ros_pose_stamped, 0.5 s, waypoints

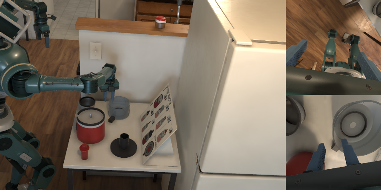R 551 -199 129, 0 0 -100, 98 -22 0, 36. L 311 167 401, 0 0 -100, 0 -100 0, 110. Base. Camera -308 -1553 1260, 53 64 -56, 80 -59 9
right_pose: {position: {x: 0.5511, y: -0.1995, z: 0.1289}, orientation: {x: 0.779, y: 0.626, z: 0.001, w: 0.001}}
right_gripper: {position: 0.0360}
left_pose: {position: {x: 0.3105, y: 0.1668, z: 0.4013}, orientation: {x: 1.000, y: 0.000, z: 0.000, w: 0.000}}
left_gripper: {position: 0.1100}
base: {forward: 0.0000, left: 0.0000, turn_left: 0.000}

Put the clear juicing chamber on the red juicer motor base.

right_pose: {position: {x: 0.5522, y: -0.2001, z: 0.0731}, orientation: {x: 0.780, y: 0.626, z: 0.002, w: 0.000}}
left_pose: {position: {x: 0.3106, y: 0.1668, z: 0.4013}, orientation: {x: 1.000, y: 0.001, z: 0.000, w: 0.001}}
